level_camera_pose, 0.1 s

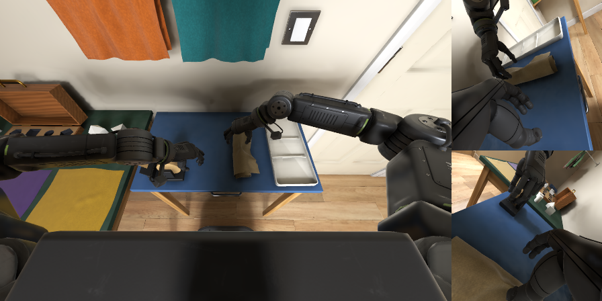R 45 460 327, -8 100 0, -100 -8 4, 56, tips 13 5 105, 20 73 105, 5 74 105, -8 34 55, -18 32 50. L -108 450 222, 0 100 0, -82 0 -57, 30, tips 13 -18 104, 20 -61 105, 5 -60 105, -9 -34 55, -18 -32 50. Base. Head 0 58. Camera 1337, 0 85 53, 100 0 0
R511615332492600500400492504056t500500500i500500500m500500500r500500500l500500500 L473613305500600500418500443030t500500500i500500500m500500500r500500500l500500500 B500500500 E500500

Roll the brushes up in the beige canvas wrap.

R513613332487599500401487504056m500501500
